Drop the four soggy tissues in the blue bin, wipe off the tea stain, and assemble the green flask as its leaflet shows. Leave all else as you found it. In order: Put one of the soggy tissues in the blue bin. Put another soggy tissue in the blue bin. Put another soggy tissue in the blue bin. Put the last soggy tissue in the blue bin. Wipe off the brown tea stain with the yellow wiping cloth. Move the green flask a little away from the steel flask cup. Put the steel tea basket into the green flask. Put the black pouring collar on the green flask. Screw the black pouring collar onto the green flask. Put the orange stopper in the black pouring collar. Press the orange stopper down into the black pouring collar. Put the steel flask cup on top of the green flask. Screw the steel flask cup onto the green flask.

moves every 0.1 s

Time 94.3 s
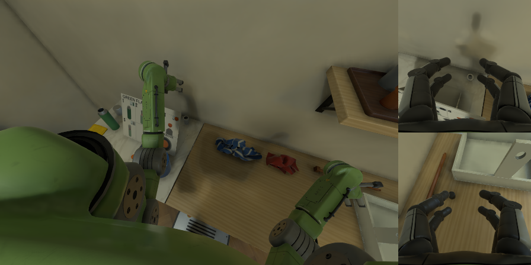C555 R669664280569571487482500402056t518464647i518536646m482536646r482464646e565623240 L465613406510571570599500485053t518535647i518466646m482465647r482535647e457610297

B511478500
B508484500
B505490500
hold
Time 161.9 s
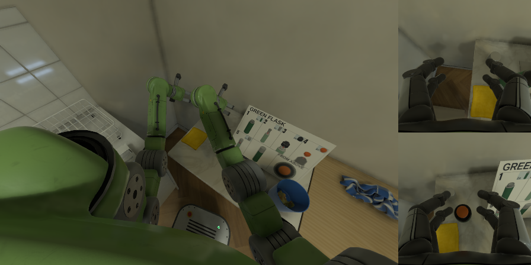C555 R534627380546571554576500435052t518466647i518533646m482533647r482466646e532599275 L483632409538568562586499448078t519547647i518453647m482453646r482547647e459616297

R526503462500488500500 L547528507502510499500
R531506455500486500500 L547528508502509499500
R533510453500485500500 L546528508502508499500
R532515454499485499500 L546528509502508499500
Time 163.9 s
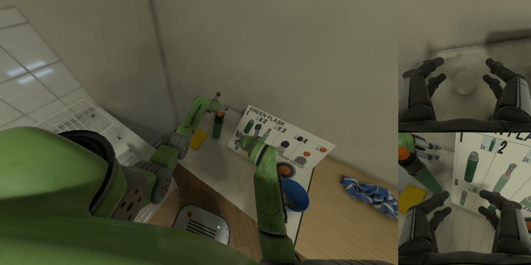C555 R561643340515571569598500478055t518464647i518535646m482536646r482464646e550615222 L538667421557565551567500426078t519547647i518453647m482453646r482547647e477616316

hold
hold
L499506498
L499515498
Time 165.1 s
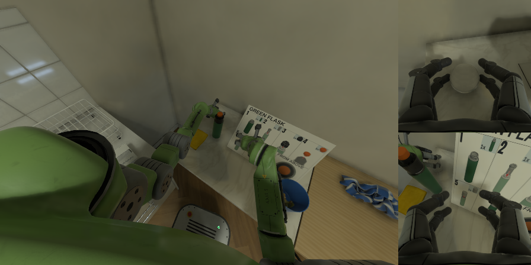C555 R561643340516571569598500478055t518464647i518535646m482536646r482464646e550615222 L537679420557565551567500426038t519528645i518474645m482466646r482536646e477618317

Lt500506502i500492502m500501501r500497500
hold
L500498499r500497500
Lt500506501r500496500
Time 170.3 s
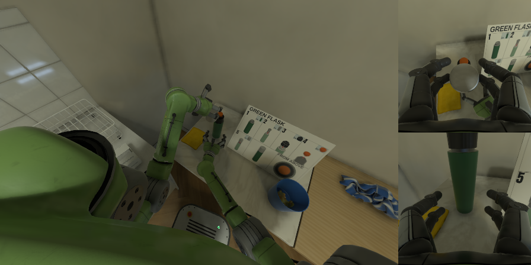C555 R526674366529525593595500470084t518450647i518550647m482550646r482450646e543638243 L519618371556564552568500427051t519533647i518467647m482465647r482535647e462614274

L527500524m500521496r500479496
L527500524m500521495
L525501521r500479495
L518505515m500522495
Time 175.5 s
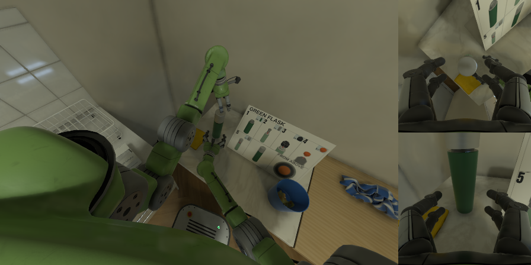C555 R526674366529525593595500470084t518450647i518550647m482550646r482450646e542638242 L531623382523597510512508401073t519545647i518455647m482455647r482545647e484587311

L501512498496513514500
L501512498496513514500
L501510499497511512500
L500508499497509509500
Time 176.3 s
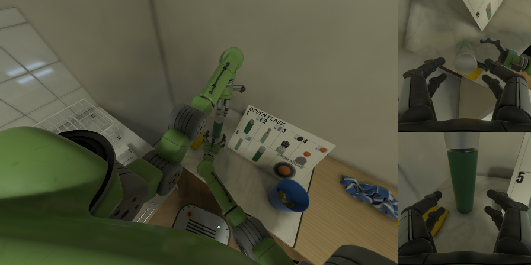C555 R525674365529525593595500470084t518450647i518550647m482550646r482450646e542638242 L531629382500600500488500401073t519545647i518455647m482455647r482545647e492581317

R503500509t500504500i500497500m500497500r500503500 L498507499
R505501519t500505500i500494500m500494500r500507500 L497515499
R506501525t500516499i500477498m500477498r500523498 L497519499
R507501525t500499500i500498500m500498500r500502500 L498517499
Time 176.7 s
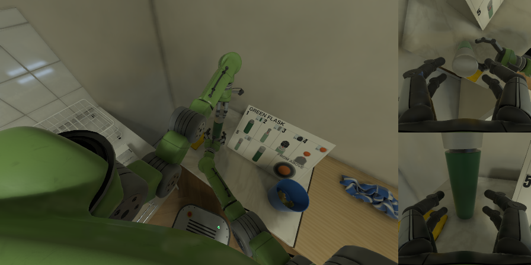C555 R527675372529524593595500470068t518457647i518541646m482541646r482460646e540637247 L530634382500600500488500401073t519545647i518455647m482455647r482545647e491585317

R506501523t500512499i500484498m500484498r500516498 L499516499
R505501518t500495500i500509501m500509501r500491501 L499513498
R503500510
Ri500512500r500488501 L500502498
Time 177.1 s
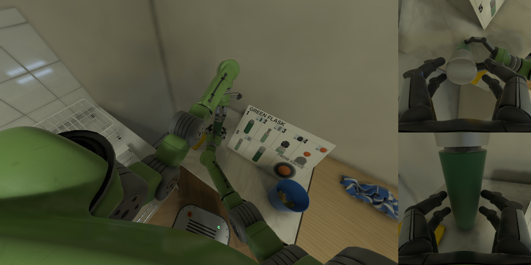C555 R529676380529524593595500470067t518458646i518541647m482540647r482460647e539636254 L530640382500600500488500401073t519545647i518455647m482455647r482545647e491589316

Ri500505500r500495500
Rt500503500i500497500m500497500r500504500 Lt500497500i500503500m500502500r500497500
Rt500509500i500489500m500490500r500511500 Lt500492500i500508500m500508500r500492500
Rt500512500i500488500m500488500r500512500 Lt500488500i500512500m500511500r500488500
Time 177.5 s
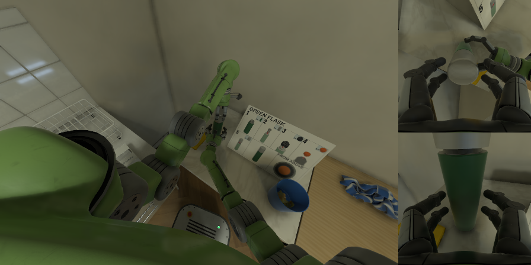C555 R529676380529525593595500470066t518459646i518541647m482540647r482460647e539636254 L530640382500600500488500401067t519541647i518458647m482457647r482542647e491589316

Rt500504500i500495500m500495500r500505500 Lt500488500i500512500m500512500r500488500
Rt500514498i500481496m500481496r500519496 Lt500497499i500505499m500505499r500495499
Rt500526492i500463487m500463487r500536487 Lt500488496i500519495m500519495r500481495
Rt500535487i500452479m500453479r500546479 Lt500477492i500535487m500534487r500466487
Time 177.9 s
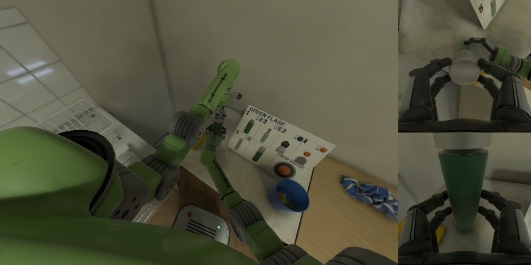C555 R529676380529525593595500470053t518465646i518535646m482534646r482467646e539636254 L530640382500600500488500401046t519531646i518469646m482469646r482530646e491589316

Rt500532488i500456482m500456481r500543482 Lt500468488i500545480m500543480r500457480
Rt500529491i500459485m500460484r500539485 Lt500470488i500543480m500541481
Rt500526492i500462487m500463486r500535487 Lt499472489i500540482m500538483r500461483
Rt500524492i500464488m500465487r500533488 Lt499475491i500537485m500534486r500465486
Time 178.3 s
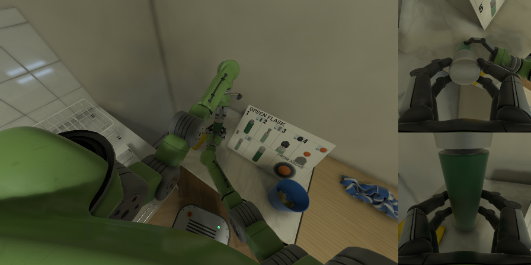C555 R529676380529525593595500470053t519466646i518535646m482534646r482468646e539636254 L530640382500600500488500401043t520529645i518470645m482472645r482528645e491589316

Rt500523493i500466489m500466488r500532489 Lt499477492i500535487m500532488r500468487
Rm500467489r500531490 Lt499478493i500533488m500530489r500469489
Lt499479493i500532488m500529489r500470489
Li500532489m500529490r500471490
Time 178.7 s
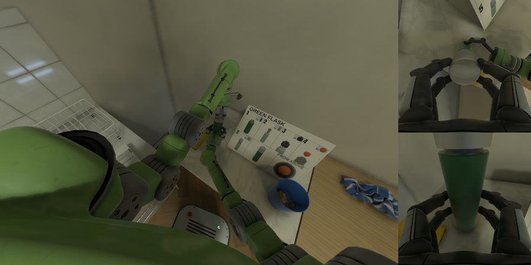C555 R529676380529525593595500470053t519466646i518535646m482534646r482468646e539636254 L530640382500600500488500401043t519529645i518470646m482471645r482529645e491589316

Li500531489m500528490
L500497499t499480494
hold
hold
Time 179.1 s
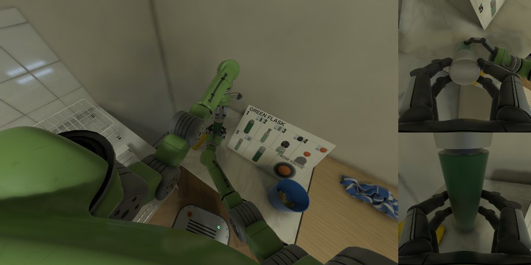C555 R529676380529525593595500470053t519466646i518535646m482534646r482468646e539636254 L530640382500600500488500401044t519530645i518470646m482471645r482529645e491588316

L500498498500518500500t499484495i500526492m500523493r500476492
L500498498500537500500t499486496i501522494m501519495r501480494
L499500498500549500500t499488497i501519495m501516496r501483495
L500500499500552500500t499490498i501517496m501514497r501485497
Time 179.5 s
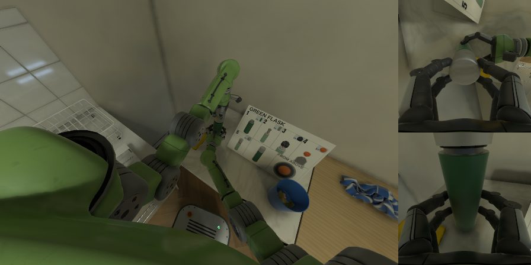C555 R529676380529525593595500470053t519466646i518535646m482534646r482468646e539636254 L530639382500600500447500415044t519530646i518470646m482471646r482529645e491590316

L500500499500553500500t499491498i501516496m501513497r501486497
L500499498500554500500i501515497m501512497r501487497
L500499498500554500500t500491498i501514497m501511497r501487497
L500500498500554500500i501513497m501511498r501488497
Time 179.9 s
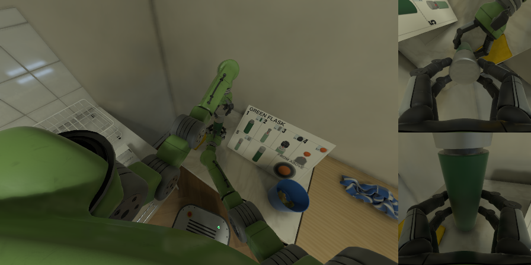C555 R529676380529525593595500470053t519466646i518535646m482534646r482468646e539636254 L530640382500600500403500476045t519530646i518469646m482470646r482530646e491594317

L500499499500554500500t500492498i501513497m501511498r501488497
L500499499500554500500i501513497m501510498r501489497
L500499499500554500500i501513497m501510498r501489498
L499499498500554500500
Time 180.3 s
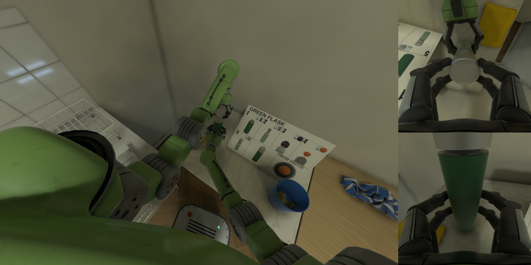C555 R529676380529525593595500470053t519466646i518535646m482534646r482468646e539636254 L530640382500600500414500551045t519530646i518469646m482470646r482530646e492597318

L499499498500553500500
L499499498500554500500e501502501
Rt500524493m500466488r500532490 L500499498500554500500
Re500500502 L500499499500554500500e500498501
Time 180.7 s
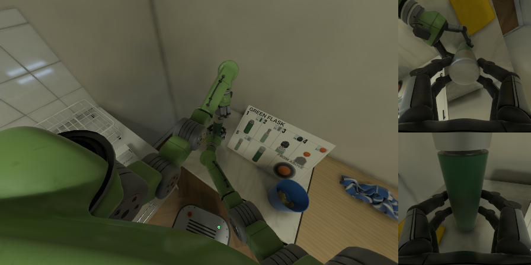C555 R529676380529525593595499470053t519466646i518535646m482534646r482468646e539636254 L530640382500600500474500597045t519530646i518469646m482470646r482530646e492600318

L500499499500554500500
Re500501501 L499499498500554500500e500498501
L499499498500554500500
L499499499500553500500e501500503
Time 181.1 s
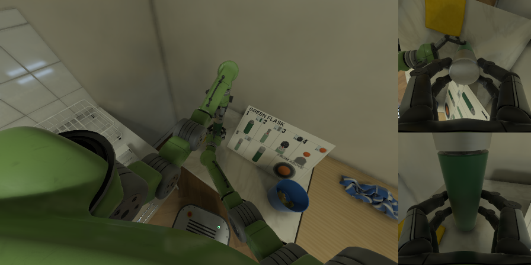C555 R529676380529525592595499470053t519466646i518535646m482534646r482468646e539636254 L530641382500600500549500587045t519530646i518469646m482470646r482530646e492600318

L500499499500551500500t499493499i501513497m501510498r501489498
L500499499500545500500t499495499i501510498m501508498r501492498
L500499498500528501500t500498500i500503500m500503500r500497500
Lt501500500i500499500m500499500r500501500
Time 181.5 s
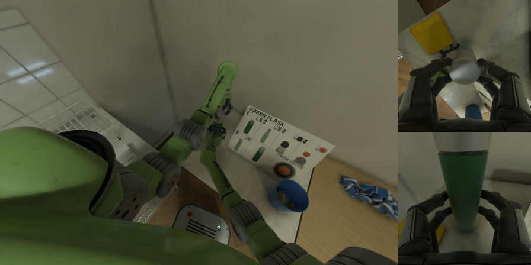C555 R529676380529525592595500470053t519466646i518535646m482534646r482467646e539636254 L530641382500600500590500544046t519531646i518469646m482470646r482530646e492602319

Lt500501500i500499500m500499500r500501500
Lt500502500i500498500m500498500r500501500
Lt500502500i500498500m500498500r500502500
Lt500506500i500494500m500494500r500506500
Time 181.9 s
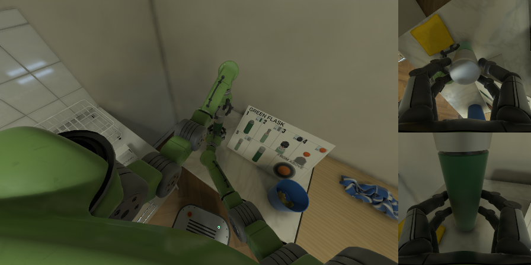C555 R529676380529525592595500470053t519466646i518535646m482534646r482467646e539636254 L530641382500600500590500543050t519533646i518467646m482468646r482533646e492602319

Lm500494500r500507500
Lm500495500
Lt499502500i500498500r500502500
L500499499500497499500
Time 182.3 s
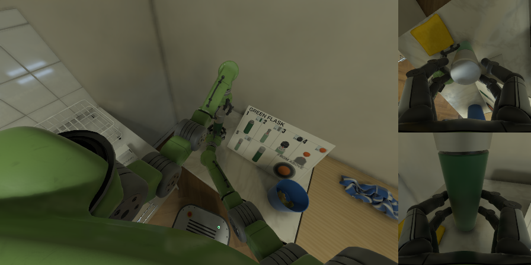C555 R529676380529525592595500470053t519466646i518535646m482534646r482467646e539636254 L530641382500600500590500543061t519538646i518462646m482462646r482539646e492602319

L500499499500483499500
L499499498500466500500
L499499498500455501500
L500499498500451500500
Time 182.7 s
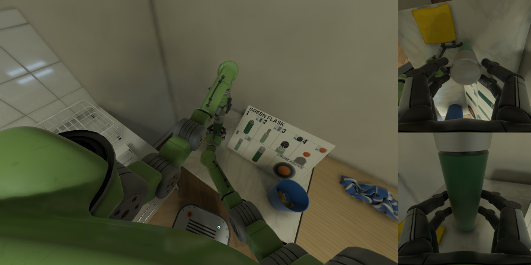C555 R529676380529525592595500470053t519466646i518535646m482534646r482468646e539636254 L530641382500600500566500575061t518539646i518462646m482462646r482539646e492600318

L500499499500449500500
L500499499500449500500
L500499499500448500500
L500499498500449500500
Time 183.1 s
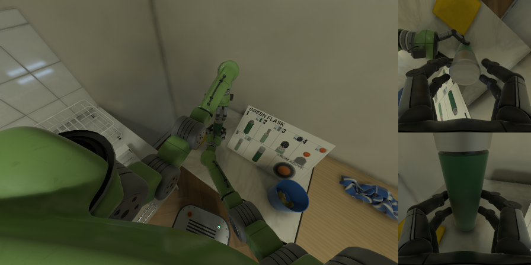C555 R529676380529525593595500470053t519466646i518535646m482534646r482468646e539636254 L530641382500600500498500600061t518539646i518462646m482462646r482539646e491595317

L500499498500449500500
L500499499500449500500
L500499499500449500500
L500499499500449500500
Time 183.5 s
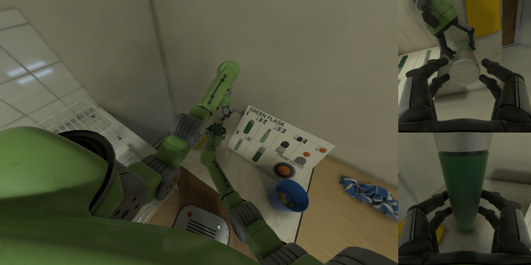C555 R529676380529525593595500470053t519466646i518535646m482534646r482468646e539636254 L530641382500600500431500573061t518539646i518462646m482462646r482539646e491591316

L499499498500449500500e500498501
L499499498500449500500e501502501
L499499499500448500500e501502502
L500499499500448500500
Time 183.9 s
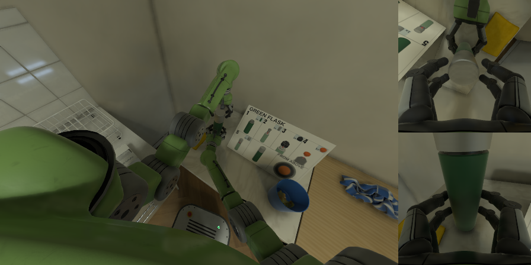C555 R529676380529525592595500470053t519466646i518535646m482534646r482468646e539636254 L530640382500600500400500507061t518539646i518462646m482462646r482539646e491590316

L500500499500449500500
L500499499500449500500
L500499498500452500500
L500499498500457500500
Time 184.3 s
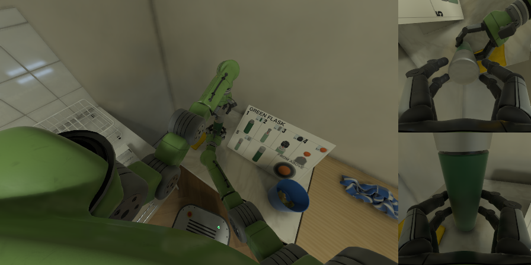C555 R529676380529525592595500470053t519466646i518535646m482534646r482468646e539636254 L530640382500600500420500439061t518539646i518462646m482462646r482539646e490585316

L500499498500474500500
L500499499500490500500
Le501522503
Lt500497500i500503500m500503500r500497500e501524503
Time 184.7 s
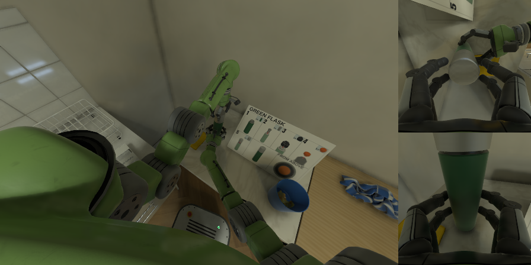C555 R529676380529525593595500470053t519466646i518535646m482534646r482468646e539636254 L530640382500600500437500422061t518539646i518462646m482462646r482539646e490584316

Lt500492500i500505500m500505500r500492500
Lt500495500i500505500r500495500
Lt500495500i500505500m500505500r500495500
Lt500496500i500505500m500505500r500495500
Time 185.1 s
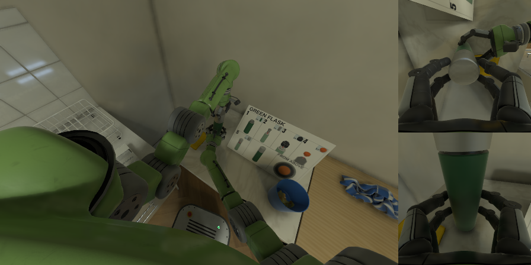C555 R529676380529525592595500470053t519466646i518535646m482534646r482468646e539636254 L530640382500600500437500422050t518533646i518466647m482466646r482533646e490584316

Lt500499500i500501500m500501500r500499500
Lt500497499i500506499m500505499r500495499
Lt500493499i500512498m500511498r500490498
L499499498500503500500t500490498i500515497m500515497r500486497
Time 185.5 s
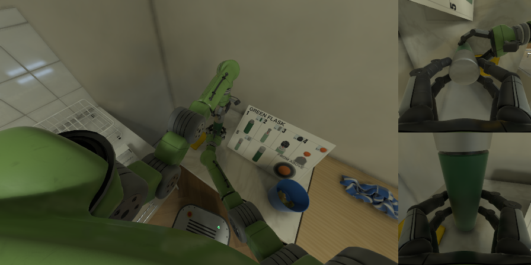C555 R529676380529525593595500470053t519466646i518535646m482534646r482467646e539636254 L530640382500600500437500423046t518531646i518469646m482469646r482530646e490584316

L499499498501518500500
L500499499501535500500
L500499499500546500500
L500499499500551500500
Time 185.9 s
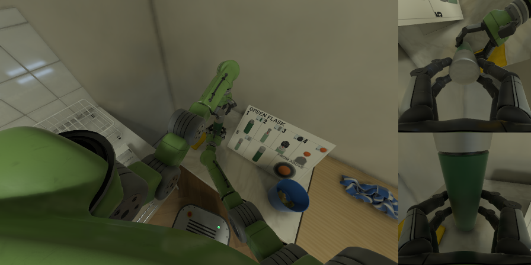C555 R529676380529525593595500470053t519466646i518535646m482534646r482467646e539636254 L530640382500600500411500455045t518530646i518469646m482469646r482529646e490586316

L500499499500553500500
L500499498500553500500
L500499498500553500500
L500499499500553500500
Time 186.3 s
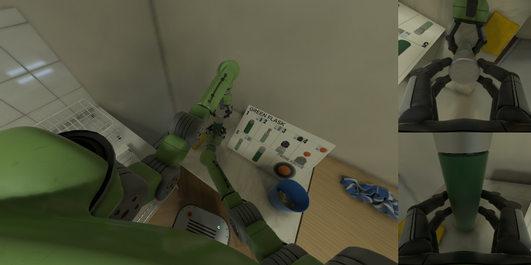C555 R529676380529525593595500470053t519466646i518535646m482534646r482468646e539636254 L530640382500600500404500529045t518530646i518469647m482469646r482529646e491590316

L500499499500553500500
L500499499500553500500
L500499498500553500500
L500499498500552500500
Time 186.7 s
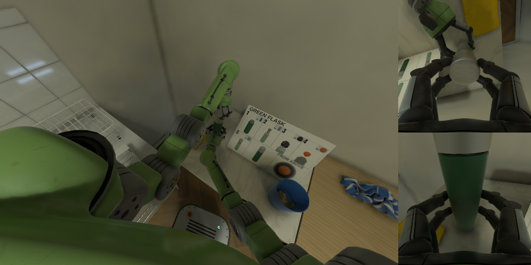C555 R529676380529525592595500470053t519466646i518535646m482534646r482468646e539636254 L530640382500600500451500587045t518530646i518469647m482469646r482529646e491594317

L500499498500550499500
L499499498500544500500
L499499498500527500500
L500499499500511500500
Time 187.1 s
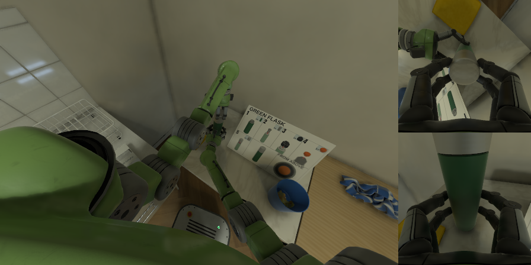C555 R529676380529525592595500470053t519466646i518535646m482534646r482468646e539636254 L530640382500600500508500600045t518530646i518469647m482469646r482529646e491597317

hold
hold
L499499498499513500500
L499499498499526500500
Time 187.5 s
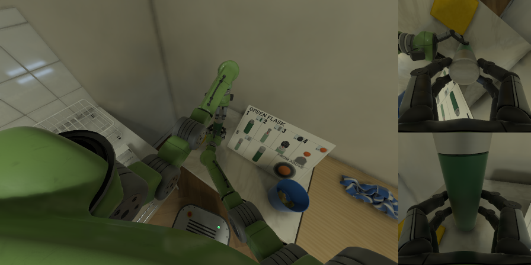C555 R529676380529525592595500470053t519466646i518535646m482534646r482467646e539636254 L530640382500600500517500599045t518530646i518469647m482469646r482529646e491597317

L500499498500533500500
L500499498500532500500
L500499498500521500500
hold
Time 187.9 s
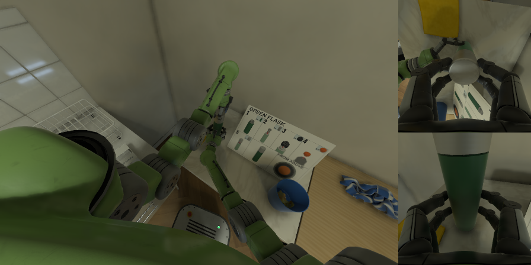C555 R529676380529525592595500470053t519466646i518535646m482534646r482467646e539636254 L530640382500600500555499584045t518530646i518469647m482470646r482530646e492599318

L499499499
hold
hold
hold
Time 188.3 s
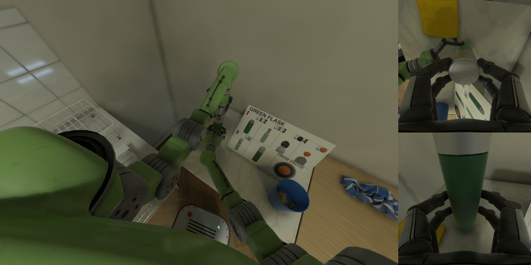C555 R529676380529525592595499470053t519466646i518535646m482534646r482467646e539636254 L530640382501600501555499583045t518530646i518469647m482470646r482530646e492599318

L499499498500514501500
L499499498500528501500
L500499498499534500500
L500499499499532500500
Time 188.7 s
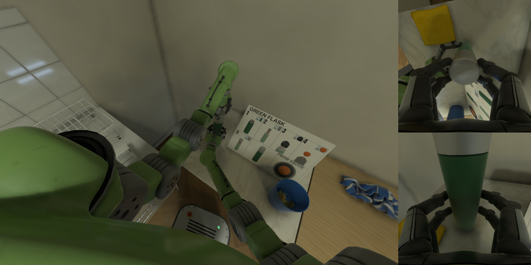C555 R529676380529525592595499470053t519466646i518535646m482533646r482467646e539636254 L530640382500600500578500563045t519530646i518469647m482470646r482530646e492600318

L500499499500521500500
hold
Rt500526492i501466489m501466488r501533489
Ri501466489m501466488r501534489
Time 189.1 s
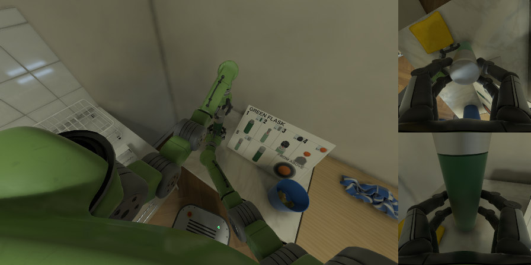C555 R529676380530525592595500469053t519465646i518534646m482533646r482467646e539636254 L530640382500600500587500549043t519529646i518470646m482471646r482530646e492601319

L499499499500504500500
L499499499500517500500
L499499498500529500500
L500499498500524500500
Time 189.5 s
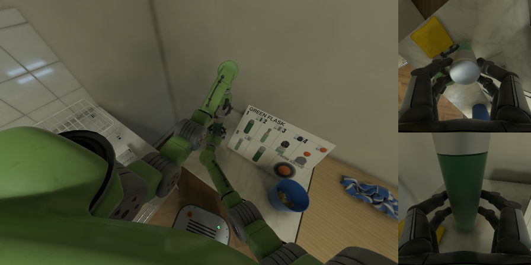C555 R530676380531525592595500469053t519465646i518534645m482532645r482466647e539636254 L530640382500600500595500531043t520529646i518470646m482471646r482530646e492602319

Ri501466490m501467489r501535488
Rt499527491i501466489m501467488r501536487 Li501511497m501513497r501484497
Ri501466490m501467489r501536488 Lt498495499i501511497m501513497r501485497
Rt500520495i501474494m501474493r501528492 Lt499496499i501508498m501510498r501489498
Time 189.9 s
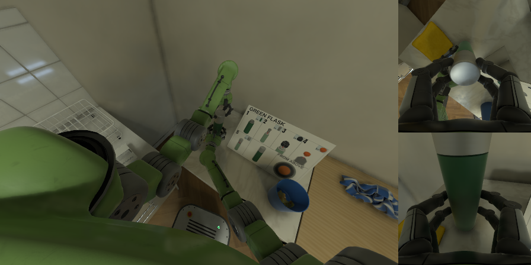C555 R530676380530525592595500469053t518465646i518534645m482532645r482466647e539636254 L530640382500600500597500523040t520527646i518472646m482470646r482532646e492602319

Rt500507499i500491499m500491499r500510499 Lt500499500i500502500m500503500r500496500
Rt500499500i500500501m500500501r500499500 Lt500501500i500499500m500499500r500501500
Rt500499500i500501500m500501500r500499500 Li500498500m500499500
Rt500498500i500501500m500501500r500498500 Lt500502500i500498500m500499500r500501500
